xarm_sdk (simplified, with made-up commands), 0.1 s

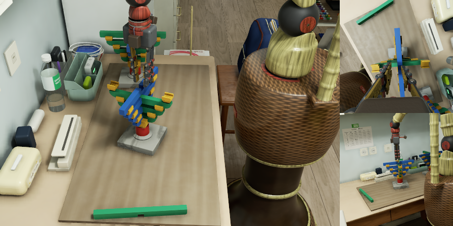R 544 107 294, 1 0 -100, 90 -43 0, 30. Camera 493 1158 955, -3 -79 -61, -100 4 0
arm.set_servo_cartesian([544.3, 107.2, 293.5, 179.8, -0.2, 64.8])
arm.set_gripper_position(190)

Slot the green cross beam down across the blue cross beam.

arm.set_servo_cartesian([519.4, 152.3, 293.2, 179.7, -0.1, 55.8])
